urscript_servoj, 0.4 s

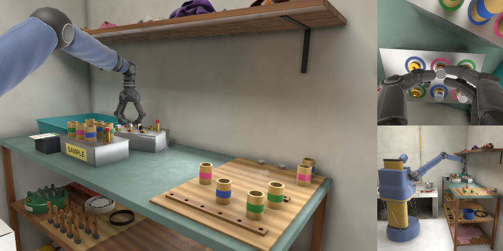R joints -40 144 -20 54 -38 70 64, 746 -925 121, 1 0 -100, 76 65 0, 16, tips 0 -20 159, 15 18 160, -15 18 160. Torso joints 390. Base. Camera -522 -526 372, 85 -49 -19, -50 -87 2
servoj([-0.6948, 2.5077, -0.3507, 0.9443, -0.6578, 1.2258, 1.1121])
rq_move(228)
set_thumb([0.000, -0.020, 0.159])
set_index([0.015, 0.018, 0.160])
set_middle([-0.015, 0.018, 0.160])
set_torso([0.390])
set_base([0.000, 0.000, 0.0000])

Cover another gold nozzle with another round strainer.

servoj([-0.6972, 2.4990, -0.3379, 0.9585, -0.6585, 1.2034, 1.1168])
rq_move(254)
set_thumb([0.000, -0.018, 0.158])
set_index([0.015, 0.015, 0.159])
set_middle([-0.015, 0.016, 0.159])
